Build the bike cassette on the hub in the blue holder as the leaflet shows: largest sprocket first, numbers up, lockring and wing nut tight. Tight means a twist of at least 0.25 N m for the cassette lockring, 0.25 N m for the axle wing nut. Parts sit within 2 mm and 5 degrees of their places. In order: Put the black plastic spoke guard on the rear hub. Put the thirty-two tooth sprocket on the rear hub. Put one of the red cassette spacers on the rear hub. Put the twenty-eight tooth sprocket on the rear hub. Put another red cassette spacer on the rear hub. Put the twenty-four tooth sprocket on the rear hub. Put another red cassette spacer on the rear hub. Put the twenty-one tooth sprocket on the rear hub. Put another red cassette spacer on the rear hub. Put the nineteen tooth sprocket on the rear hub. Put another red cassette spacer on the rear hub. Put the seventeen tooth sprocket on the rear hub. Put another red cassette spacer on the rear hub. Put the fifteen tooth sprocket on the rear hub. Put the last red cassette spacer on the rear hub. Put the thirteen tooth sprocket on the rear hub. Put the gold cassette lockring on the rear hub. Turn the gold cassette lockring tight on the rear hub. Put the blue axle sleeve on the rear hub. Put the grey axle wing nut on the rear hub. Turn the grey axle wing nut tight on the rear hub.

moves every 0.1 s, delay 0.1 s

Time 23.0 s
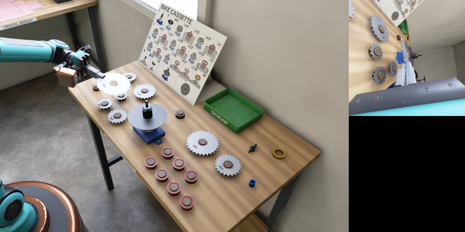C544 R435672475586520454518402491001

R541474450496496492500
R541475450496496492500
R542479449496496493500
R542485449497496493500
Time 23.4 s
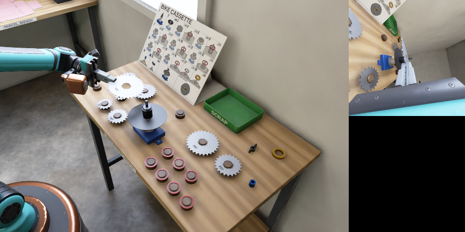C544 R449664458590511457510401496001

R541493450497496493500
R538500455497497493500
R528511465498498495500
R517520478499499497500
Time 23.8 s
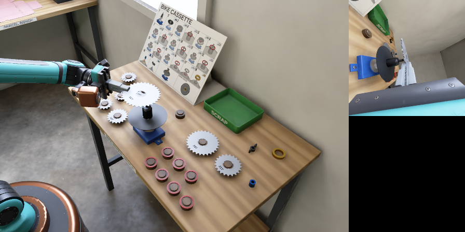C544 R464662441592502461502400499001

R507524489
R502520496
R500512498
hold
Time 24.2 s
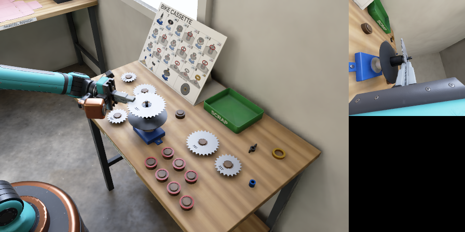C544 R467669437592501462501400500001

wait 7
R499499500
hold
hold
R499499500500500499500
R499500500
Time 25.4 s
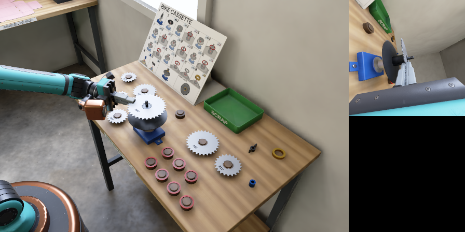C544 R467670437592501462501400500001

R499503500
R499507500499500499500
R500511500
R500513500
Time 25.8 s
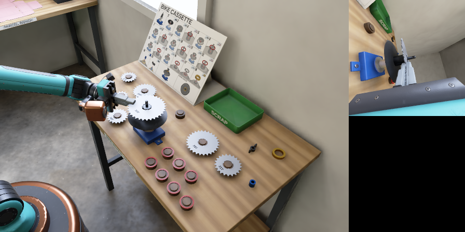C544 R467672437592500462500400500001

R500511499
R499508500
R499503499
R499501500
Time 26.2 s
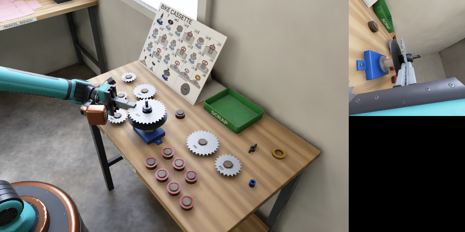C544 R467676437592499462500400501001

hold
hold
hold
R499499500500500500512
hold
